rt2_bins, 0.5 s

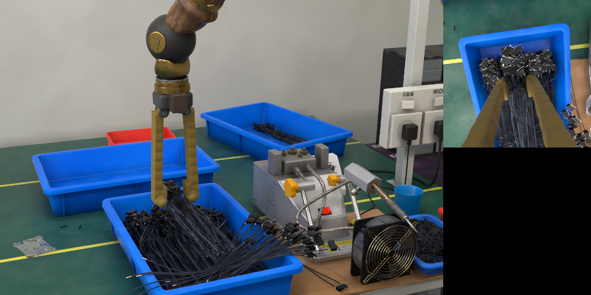R 560 441 123, 0 0 -100, 5 -100 0, 42. Camera -637 766 642, 89 -32 -32, -34 -94 0

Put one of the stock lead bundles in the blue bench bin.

0 128 128 119 128 128 128 195
